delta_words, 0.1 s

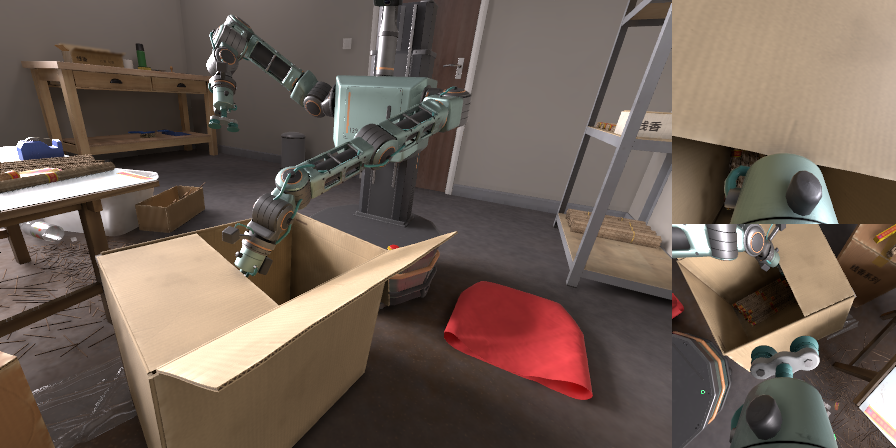R -296 95 887, 12 85 -52, -85 -18 -50, 40. L -195 397 560, -39 84 -36, -69 -1 73, 40. Camera 751, 2 37 93, 100 -5 0

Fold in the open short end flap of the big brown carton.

R right 0 L left 2 away 1 tipright 1
